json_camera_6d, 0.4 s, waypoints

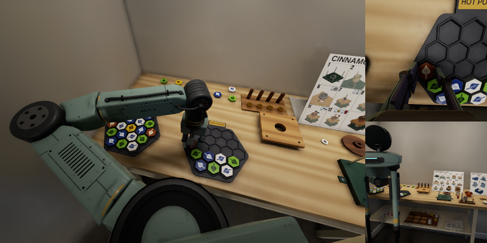R 39 84 576, 0 62 79, 98 17 -13, 39. Base. Head -10 52. Camera 541, 0 -62 -79
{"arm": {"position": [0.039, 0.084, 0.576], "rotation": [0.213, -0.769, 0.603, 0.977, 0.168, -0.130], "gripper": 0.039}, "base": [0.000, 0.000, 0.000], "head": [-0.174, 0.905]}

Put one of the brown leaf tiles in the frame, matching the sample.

{"arm": {"position": [0.039, 0.085, 0.577], "rotation": [0.212, -0.769, 0.603, 0.977, 0.169, -0.129], "gripper": 0.050}, "base": [0.000, 0.000, 0.000], "head": [-0.174, 0.905]}
